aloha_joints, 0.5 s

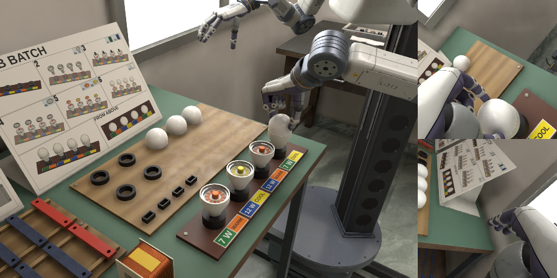R joints 10 30 -32 133 15 -67 22, 464 -83 988, 30 16 -94, 83 44 34, 96, tips 15 -12 123, 21 106 124, 4 106 125, -13 107 122, -28 104 102. L joints -33 45 25 130 76 -73 -42, 317 319 933, 0 -1 -100, -59 81 0, 32, tips 15 -14 124, 15 -76 125, 7 -45 62, -10 -43 56, -22 -42 50. Torso joints 782. Base. Camera 489 1061 1358, 0 -84 -55, -100 -1 1
[-0.578, 0.782, 0.442, 2.276, 1.326, -1.277, -0.725, 0.33, 0.015, -0.014, 0.124, 0.015, -0.076, 0.125, 0.007, -0.045, 0.062, -0.010, -0.043, 0.056, -0.022, -0.042, 0.050, 0.172, 0.529, -0.550, 2.324, 0.269, -1.167, 0.376, 1.00, 0.015, -0.012, 0.123, 0.021, 0.106, 0.124, 0.004, 0.106, 0.125, -0.013, 0.107, 0.122, -0.028, 0.104, 0.102, 0.782, 0.000, 0.000, 0.000]

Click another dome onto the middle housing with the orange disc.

[-0.563, 0.811, 0.475, 2.312, 1.356, -1.310, -0.671, 0.45, 0.015, -0.007, 0.124, 0.015, -0.086, 0.125, 0.007, -0.044, 0.071, -0.010, -0.041, 0.060, -0.021, -0.039, 0.058, 0.172, 0.529, -0.550, 2.323, 0.269, -1.167, 0.376, 1.00, 0.015, -0.012, 0.123, 0.021, 0.106, 0.124, 0.004, 0.106, 0.125, -0.013, 0.107, 0.122, -0.028, 0.104, 0.102, 0.782, 0.000, 0.000, 0.000]
